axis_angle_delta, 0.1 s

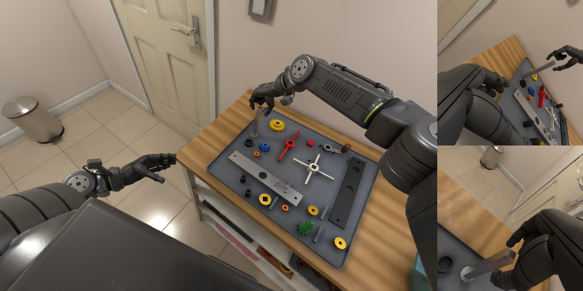R 607 101 137, -1 0 -100, 25 97 -1, 23, tips 13 15 104, 13 64 105, 5 37 62, -8 34 56, -18 32 50. L 299 266 126, 29 -96 -3, -89 -29 36, 81, tips 13 10 103, 18 -89 104, 3 -90 105, -11 -90 102, -24 -88 86. Base. Camera 119 32 588, 54 24 -81, 41 -91 0

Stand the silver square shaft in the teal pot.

right position: 0.1 0.0 0.0; gripper: 2.3; thumb: 0.0 0.0 0.0; index: 0.0 -0.1 0.0; middle: 0.0 0.0 0.0; ring: 0.0 0.0 0.0; little: 0.0 0.0 0.0
left position: 0.0 0.0 0.0
base: 0.0 0.0 0.0
